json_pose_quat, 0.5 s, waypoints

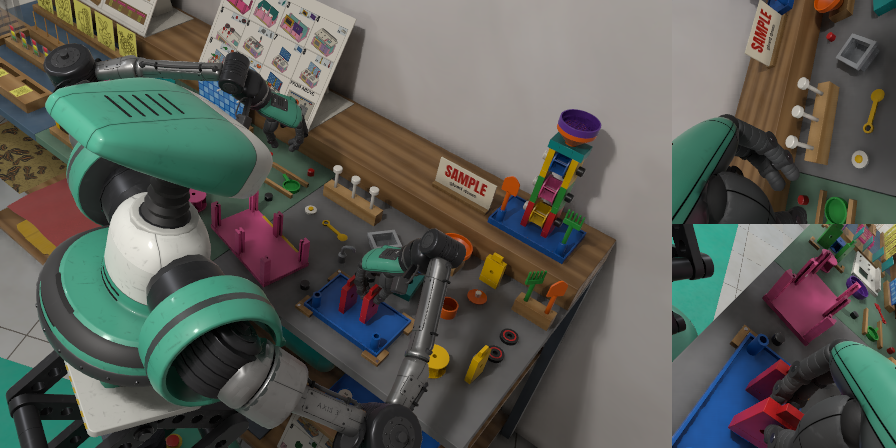R 450 -71 87, 0 2 -100, -40 91 2, 9, tips 15 34 124, 24 58 125, 6 58 126, -10 43 56, -22 42 51. L 439 314 196, 12 24 -96, -91 42 -1, 21, tips 15 -29 125, 24 -65 125, 6 -65 126, -10 -40 66, -22 -39 60. Base. Camera -131 -755 1079, 42 61 -67, 87 -49 10
{"right": {"position": [0.450, -0.071, 0.087], "rotation": [0.001, -0.207, 0.978, 0.010], "gripper": 0.009, "thumb": [0.015, 0.034, 0.124], "index": [0.024, 0.058, 0.125], "middle": [0.006, 0.058, 0.126], "ring": [-0.010, 0.043, 0.056], "little": [-0.022, 0.042, 0.051]}, "left": {"position": [0.439, 0.314, 0.196], "rotation": [0.116, -0.533, 0.835, 0.070], "gripper": 0.021, "thumb": [0.015, -0.029, 0.125], "index": [0.024, -0.065, 0.125], "middle": [0.006, -0.065, 0.126], "ring": [-0.010, -0.040, 0.066], "little": [-0.022, -0.039, 0.060]}, "base": [0.000, 0.000, 0.000]}

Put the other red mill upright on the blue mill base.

{"right": {"position": [0.450, -0.071, 0.075], "gripper": 0.000, "thumb": [0.015, 0.055, 0.116], "index": [0.021, 0.049, 0.121], "middle": [0.005, 0.047, 0.120], "ring": [-0.010, 0.044, 0.056], "little": [-0.021, 0.042, 0.051]}, "left": {"position": [0.439, 0.314, 0.197], "thumb": [0.015, -0.030, 0.125], "little": [-0.021, -0.039, 0.060]}}
